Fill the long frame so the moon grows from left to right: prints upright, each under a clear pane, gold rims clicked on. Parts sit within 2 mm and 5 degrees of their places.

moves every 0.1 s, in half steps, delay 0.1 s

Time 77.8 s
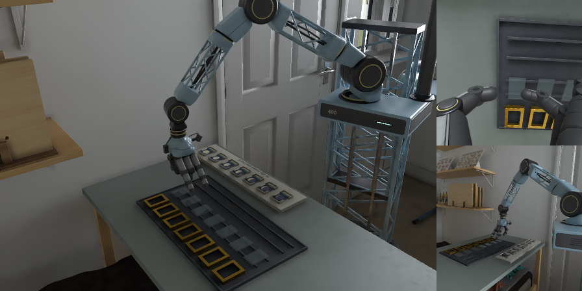C526 R460701601501600499556499417043t500466658i530624657m500532660r470625657e535548627

R494524486
R500516496
R500508500
R500502500502500501500
R500500500
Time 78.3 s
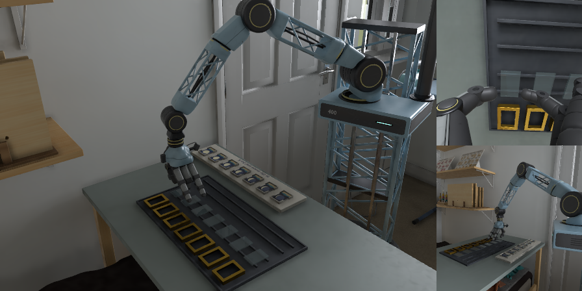C526 R458706596500600499556499417043t500466658i530624657m500532660r470625657e533553623

R501500498500500500500
hold
hold
hold
R502514501
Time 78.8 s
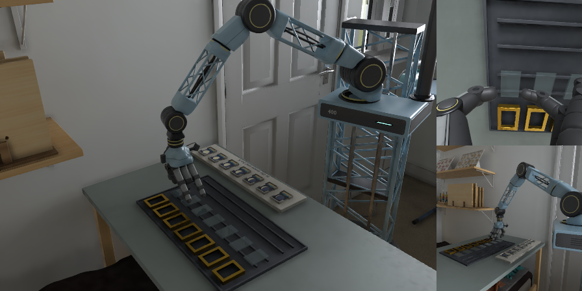C526 R458706596500600500556500417043t500466658i530624657m500532660r470625657e533553623

R502528501
R503532499
R501524498
R500512500
R500506500
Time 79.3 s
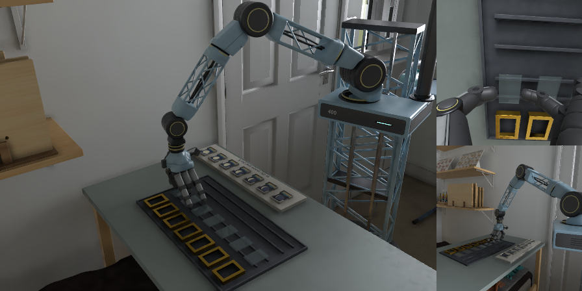C526 R459712596500600500556500417043t500466658i530624657m500532660r470625657e531557622

R500502500
hold
R500500500
hold
Rt500503500m500498500
Rt500506500m500495500
Rm500495500
Rt500505500m500495500
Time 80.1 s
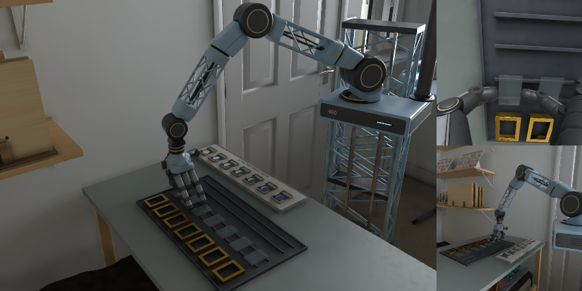C526 R459713596500600500556500417037t500469658i530624657m500530660r470625657e531558622

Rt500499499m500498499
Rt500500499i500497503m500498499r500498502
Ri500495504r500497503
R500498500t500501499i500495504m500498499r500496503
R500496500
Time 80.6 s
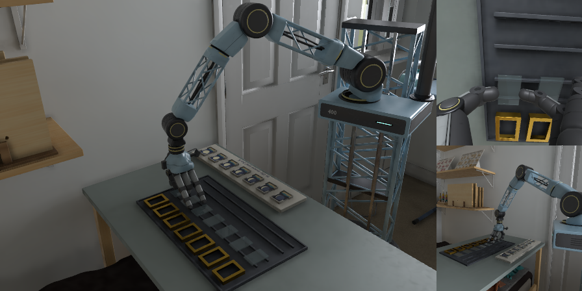C526 R459713596500600500556500417035t500469658i530620661m500528660r470621660e531557623

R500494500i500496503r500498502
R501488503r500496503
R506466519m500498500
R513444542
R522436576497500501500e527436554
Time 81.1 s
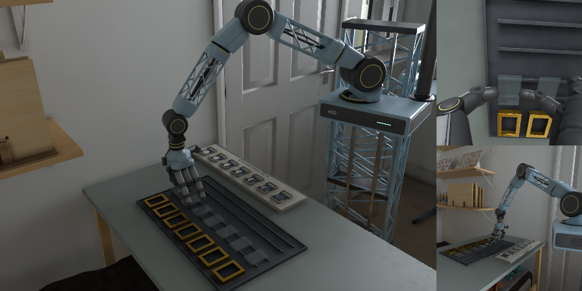C526 R460706600500600500556500417035t500469658i530616664m500528660r470616664e534551626

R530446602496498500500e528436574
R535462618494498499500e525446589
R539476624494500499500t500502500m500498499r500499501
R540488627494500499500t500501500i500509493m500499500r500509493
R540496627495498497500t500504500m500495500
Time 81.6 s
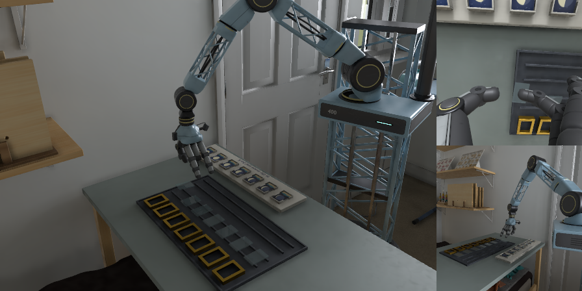C526 R468697626499600495557497418032t500470658i530616664m500526660r470616664e539540643

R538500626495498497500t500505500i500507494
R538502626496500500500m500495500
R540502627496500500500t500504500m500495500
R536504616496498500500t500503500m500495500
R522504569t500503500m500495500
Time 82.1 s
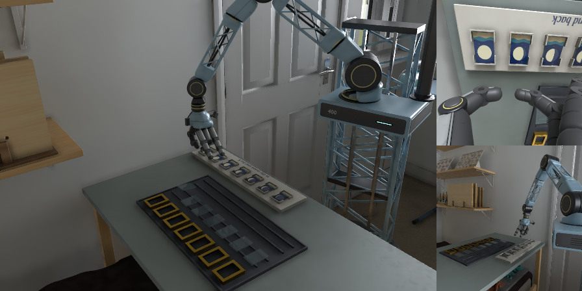C526 R478697663499600490558493419020t500476658i530622660m500519660r470625657e546535674

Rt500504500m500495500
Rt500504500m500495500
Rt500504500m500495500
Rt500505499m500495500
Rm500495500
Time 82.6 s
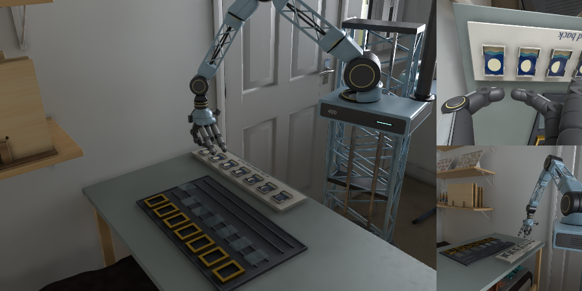C526 R479698665500600490558492419008t500480658i530622660m500512660r470625657e547535676

Rt500505499m500495500
Rt500504500
R499500493t500499500i500504496m500508500
R494500477499500502500t500494500m500512500
R487500454498498504500t500490500m500515500
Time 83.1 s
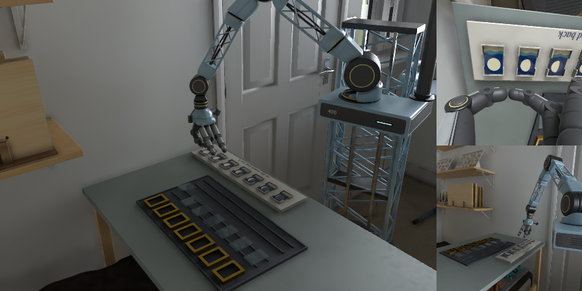C526 R478698663499599490558492419007t500483658i530622660m500513660r470625657e547535675

R480500428500498504500t500488501i500503497m500513500
R475498407500498504500t500488500m500513500
R470498394499498506500t500489500m500510500
R470500394499498506500m500507500
R470500394499498506500i500503497
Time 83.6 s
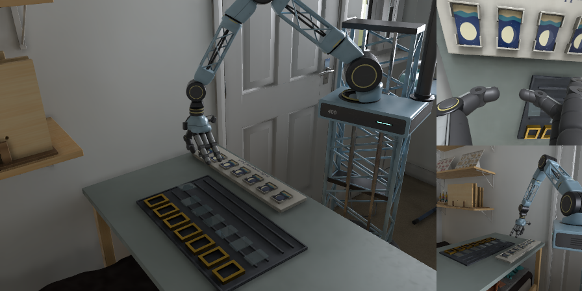C526 R472698640495599489560494420039t500468658i530621661m500531660r470625657e543536661

R469502391499498506500
R469504393499498506500
R470512398499498506500i500503497
R474520409497498505500
R482526428497498505500i500503497e482526451
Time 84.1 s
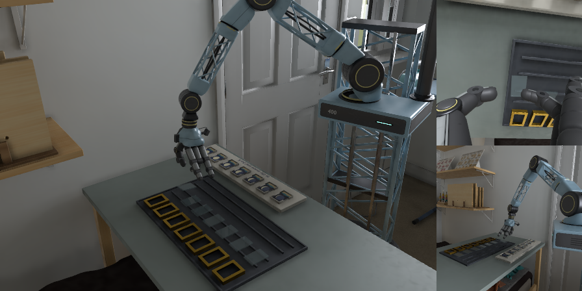C526 R465699615491599489562497421043t500465658i530619662m500532660r470625657e539539647

R487532454i500503497
R493530474i500503497
R497524492499500502500i500503497
R501514498
Ri500505496
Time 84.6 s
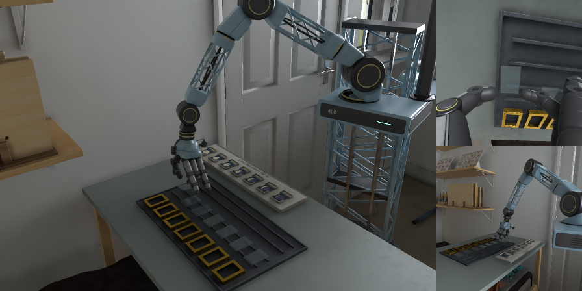C526 R462707606489599488562497422043t500465658i530616665m500532660r470625657e535546639

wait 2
Ri500505496
Ri500504496
hold
Ri500504496
Ri500503497
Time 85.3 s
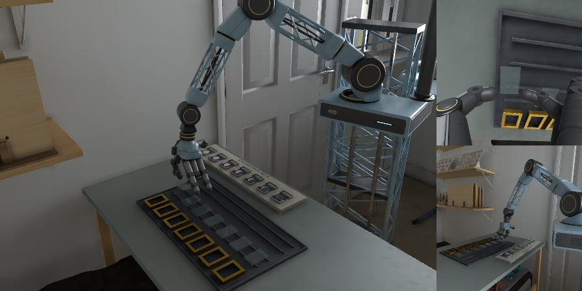C526 R463707606489599487562497422043t500465658i530621661m500532660r470625657e535546639

R500506500
R500520500
R501530498i500503497
R501530498
R500520500i500503497
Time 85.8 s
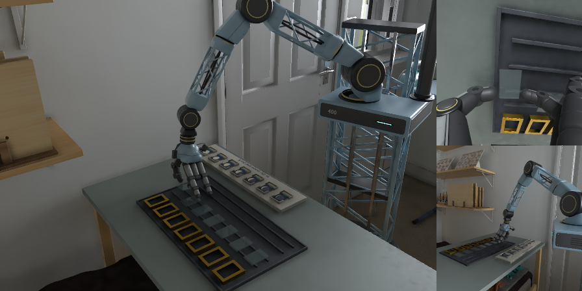C526 R463712605489599487562497422043t500465658i530619662m500532660r470625657e533550639

R500510500i500503497
R500504500i500501500
Ri500501499
R500502500502500501500
Ri500504496
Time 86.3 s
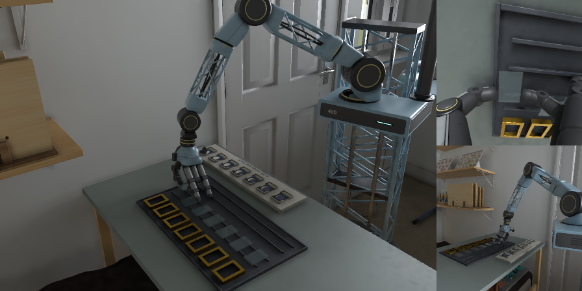C526 R463713605489599487562497422043t500465658i530620661m500532660r470625657e532551639

Ri500507494
Rt500505500i500505496m500497500
Rt500506500i500502498m500495500
Rt500506500i500499501
Rt500504500m500495500
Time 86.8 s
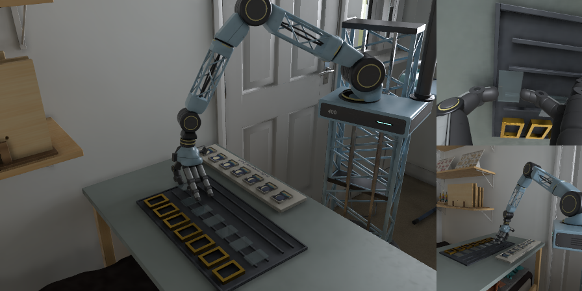C526 R463713605489599488562497422037t500469658i530623658m500530660r470625657e532551638

Rt500500499i500500499m500498499r500499501
Ri500499501r500497502
R500500500i500497502r500496503
R500498500t500501500i500499501m500498500r500497503
R500496500t500501500i500498501r500495504
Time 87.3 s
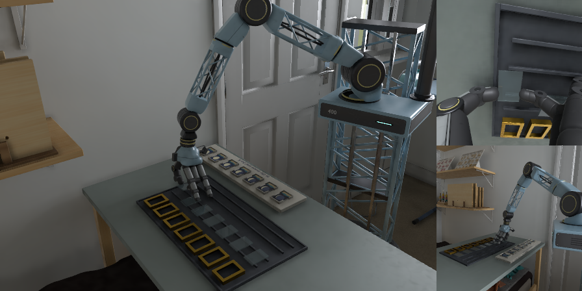C526 R463713605489599488562497422036t500469657i530621660m500528660r470621660e532550638

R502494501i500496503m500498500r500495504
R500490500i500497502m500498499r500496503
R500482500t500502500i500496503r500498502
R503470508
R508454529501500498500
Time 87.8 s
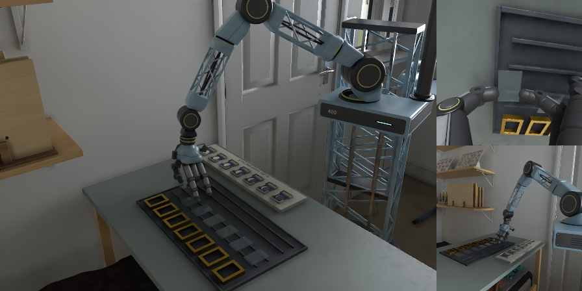C526 R463709606489599488562498422035t500469658i530616664m500528660r470617664e534548639

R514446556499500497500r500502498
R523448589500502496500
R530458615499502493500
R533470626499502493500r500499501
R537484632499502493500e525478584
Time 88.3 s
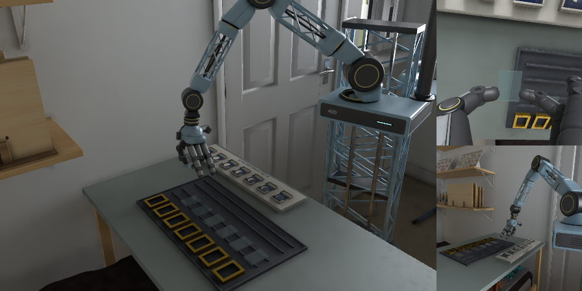C526 R469698630492599488561495421035t500469658i530616664m500528660r470618662e541537657

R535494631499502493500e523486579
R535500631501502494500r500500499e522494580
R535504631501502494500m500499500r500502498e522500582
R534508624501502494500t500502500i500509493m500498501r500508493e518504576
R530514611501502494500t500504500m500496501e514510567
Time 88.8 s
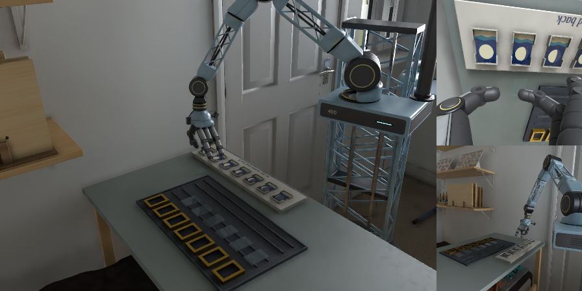C526 R478698664497599488560492420032t500471658i530617663m500526659r470619662e547535678

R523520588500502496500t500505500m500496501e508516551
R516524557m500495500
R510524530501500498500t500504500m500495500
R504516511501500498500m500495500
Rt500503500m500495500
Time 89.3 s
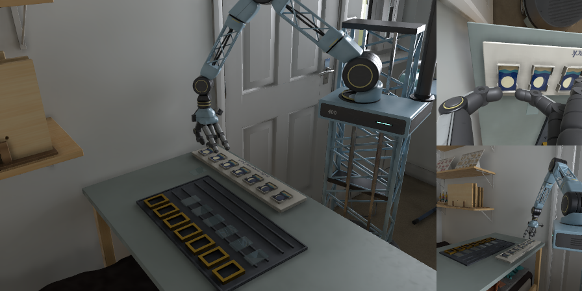C526 R482703678500599488559490420020t500476658i530624657m500519660r470624657e548539687

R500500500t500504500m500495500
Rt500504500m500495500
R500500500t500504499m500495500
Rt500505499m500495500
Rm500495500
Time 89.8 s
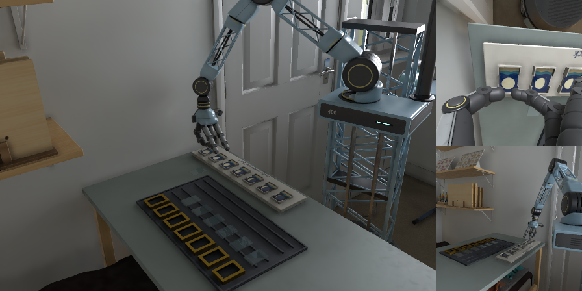C526 R482703678500599488559490420008t500481658i530624657m500512660r470624657e548539687

Rt500504500m500495500
Rt500504500m500496500
R499498497500506500500t500498500m500507500
R499494493500516500500t500493500m500512500
R499492488502530501500t500489500m500515500
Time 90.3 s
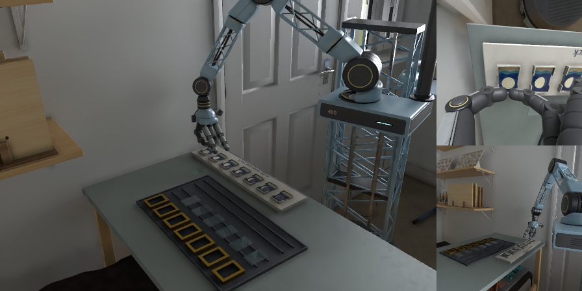C526 R481703678499599488554490417007t500483658i530624657m500513660r470624657e548539686

R498492481503548499500t500488501m500514500
R497496474503560499500t500488500m500513500
R494498472503566499500t500490501m500510500
R495498473503568499500
R495496473505570498500
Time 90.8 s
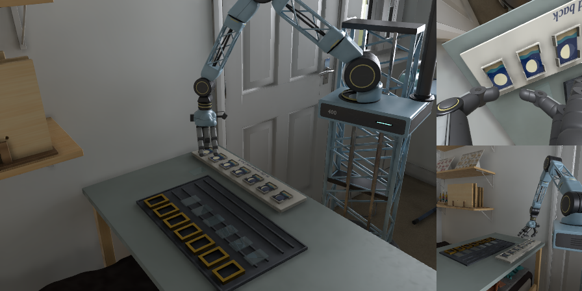C526 R480702672494599492504492400040t500468659i530624657m500531660r470624657e546535672

R495498470504570497500t500498499
R495500470504568497500
R495500473504568497500
R494500472504568497500
R494500472502568496500e491508415
